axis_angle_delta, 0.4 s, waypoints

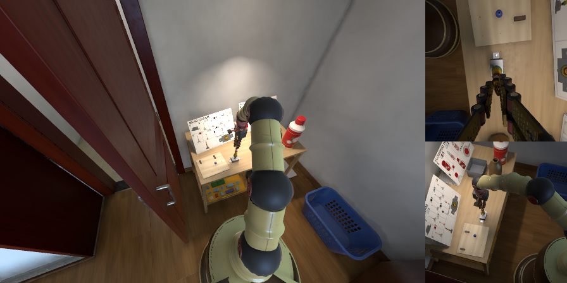R 604 -318 194, -1 0 -100, 99 -11 -1, 11. Camera 51 153 1002, 61 -29 -74, -43 -90 0

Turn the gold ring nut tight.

position: 0.0 0.0 0.0; rotation: -0.02 0.01 -1.00 17.1; gripper: 0.0
